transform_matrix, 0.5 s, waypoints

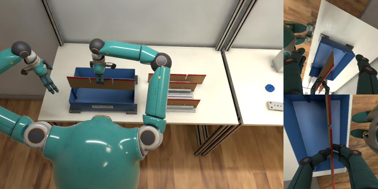R 398 22 208, -10 4 -99, -99 0 10, 0, tips 0 -6 144, 12 8 145, -12 8 145. L 360 259 260, 7 -20 -98, 94 34 0, 126, tips 0 75 145, 12 -74 147, -12 -74 147. Base. Camera -249 -167 1150, 51 -3 -86, 1 -100 4
right matrix: -0.003 -0.995 -0.101 0.398 -0.999 -0.001 0.039 0.022 -0.039 0.101 -0.994 0.208; gripper: 0.000; thumb: 0.000 -0.006 0.144; index: 0.012 0.008 0.145; middle: -0.012 0.008 0.145
left matrix: -0.336 0.939 0.072 0.360 0.918 0.344 -0.198 0.259 -0.211 0.000 -0.978 0.260; gripper: 0.126; thumb: 0.000 0.075 0.145; index: 0.012 -0.074 0.147; middle: -0.012 -0.074 0.147
base: 0.000 0.000 0.000

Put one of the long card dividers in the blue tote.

right matrix: -0.001 -0.995 -0.103 0.397 -1.000 0.000 0.008 0.024 -0.008 0.103 -0.995 0.143; thumb: 0.000 0.014 0.132; index: 0.012 -0.009 0.138; middle: -0.012 -0.009 0.138
